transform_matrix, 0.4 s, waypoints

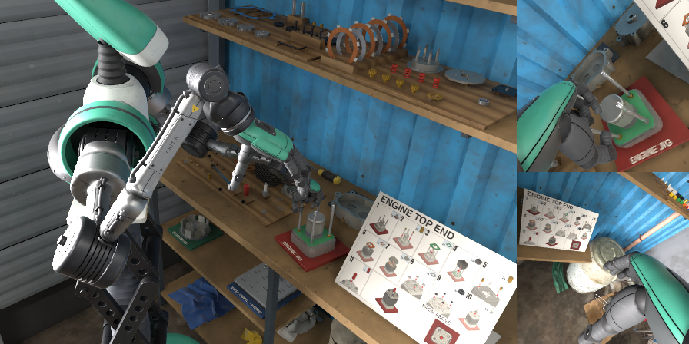R 316 -424 566, 0 0 -100, 100 1 0, 96, tips 15 -12 123, 21 106 124, 4 106 125, -13 107 122, -28 104 102. L 520 51 156, -2 3 -100, -91 -41 1, 16, tips 17 -25 107, 17 -69 108, 6 -44 74, -10 -39 64, -22 -40 57. Base. Camera 194 -1149 1038, 12 84 -52, 99 -12 5
right matrix: -0.009 1.000 -0.002 0.316 1.000 0.009 0.004 -0.424 0.004 -0.002 -1.000 0.566; gripper: 0.096; thumb: 0.015 -0.012 0.123; index: 0.021 0.106 0.124; middle: 0.004 0.106 0.125; ring: -0.013 0.107 0.122; little: -0.028 0.104 0.102
left matrix: 0.411 -0.912 -0.020 0.520 -0.911 -0.411 0.033 0.051 -0.038 0.005 -0.999 0.156; gripper: 0.016; thumb: 0.017 -0.025 0.107; index: 0.017 -0.069 0.108; middle: 0.006 -0.044 0.074; ring: -0.010 -0.039 0.064; little: -0.022 -0.040 0.057
base: 0.000 0.000 0.000

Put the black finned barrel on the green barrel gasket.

right matrix: -0.009 1.000 -0.002 0.316 1.000 0.009 0.005 -0.424 0.005 -0.002 -1.000 0.567
left matrix: 0.411 -0.912 -0.020 0.520 -0.911 -0.411 0.033 0.051 -0.038 0.005 -0.999 0.163; index: 0.017 -0.068 0.108; ring: -0.010 -0.040 0.066; little: -0.021 -0.039 0.059
